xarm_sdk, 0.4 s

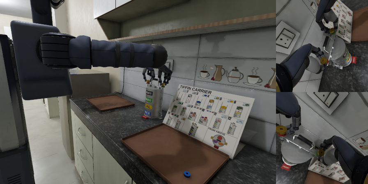R 702 -108 268, 0 0 -100, 100 -5 0, 19, tips 15 30 124, 24 64 125, 6 65 125, -10 41 57, -21 41 52. L 707 48 268, 0 0 -100, -64 76 0, 19, tips 16 -29 124, 24 -64 125, 6 -62 124, -10 -41 57, -21 -40 52. Base. Camera -26 -743 426, 61 76 -23, 78 -62 4
right.set_servo_cartesian([702.3, -108.3, 267.8, -179.9, 0.0, 87.3])
right.set_gripper_position(170)
right.move_thumb(15.0, 30.0, 123.9)
right.move_index(24.0, 63.8, 124.9)
right.move_middle(5.6, 64.7, 124.9)
right.move_ring(-9.5, 40.8, 56.9)
right.move_little(-21.5, 40.8, 51.9)
left.set_servo_cartesian([707.2, 47.8, 268.1, -179.8, 0.0, -139.9])
left.set_gripper_position(168)
left.move_thumb(16.0, -29.1, 123.8)
left.move_index(23.9, -64.2, 125.0)
left.move_middle(6.2, -61.8, 124.5)
left.move_ring(-9.6, -41.4, 56.8)
left.move_little(-21.4, -40.3, 51.8)
base.move(0.0, 0.0, 0.0)

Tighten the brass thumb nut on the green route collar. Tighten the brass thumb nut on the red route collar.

right.set_servo_cartesian([703.9, -108.8, 268.6, -179.7, 0.2, 48.7])
right.set_gripper_position(39)
right.move_thumb(17.0, 46.3, 119.1)
right.move_index(22.4, 56.6, 123.0)
right.move_middle(5.4, 54.9, 121.0)
right.move_ring(-9.7, 43.0, 55.7)
right.move_little(-21.4, 41.7, 51.2)
left.set_servo_cartesian([707.5, 47.8, 267.9, -179.7, 0.1, -144.3])
left.set_gripper_position(34)
left.move_thumb(14.9, -43.1, 119.8)
left.move_index(21.9, -55.3, 122.0)
left.move_middle(6.2, -54.8, 121.5)
left.move_ring(-10.8, -43.7, 55.4)
left.move_little(-21.4, -41.3, 50.8)
